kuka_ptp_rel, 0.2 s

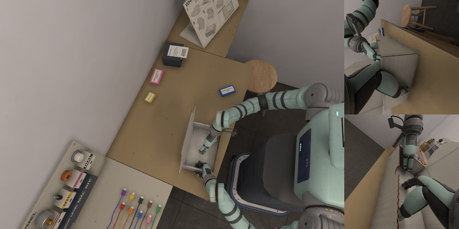R joints 34 19 -28 108 71 -97 18, 448 -29 834, 0 1 -100, 49 87 1, 81, tips 13 -11 103, 17 89 104, 3 90 105. L joints 22 25 -20 116 64 -80 -44, 482 107 841, 64 3 -77, 1 100 5, 8, tips 10 -29 104, 18 -48 104, 4 -51 104. Torso joints 232. Base. Camera 480 263 1977, 16 -34 -93, -97 -25 -8

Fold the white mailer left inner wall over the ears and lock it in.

R: PTP_REL {A1 -0.06, A2 0.03, A3 -0.02, A4 0.16, A5 -0.02, A6 -0.05, A7 0.09}
L: PTP_REL {A1 0.65, A2 0.52, A3 0.12, A4 1.39, A5 0.72, A6 -1.58, A7 1.94}
L: GRIP(5.3)
L: SET_thumb({thumb_x -2.0, thumb_y 7.7, thumb_z 2.5})
L: SET_index({index_x 0.1, index_y -1.7, index_z 0.8})
